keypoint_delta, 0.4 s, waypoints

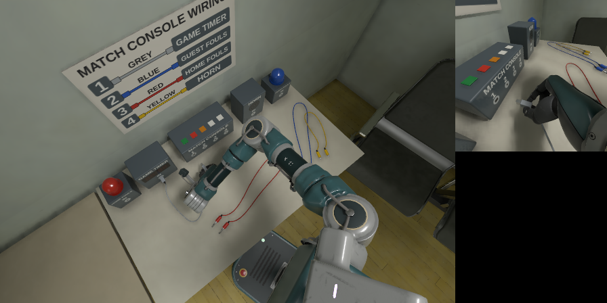R -136 964 314, -35 82 46, 80 0 60, 3, tips 16 33 124, 16 57 125, 7 45 64, -10 43 57, -21 42 52. Base. Camera 1042, -4 92 38, 100 4 0

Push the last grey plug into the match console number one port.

R454500459496501495487501492t500506498i501494498m500500500r500500500l500500500 B497479458
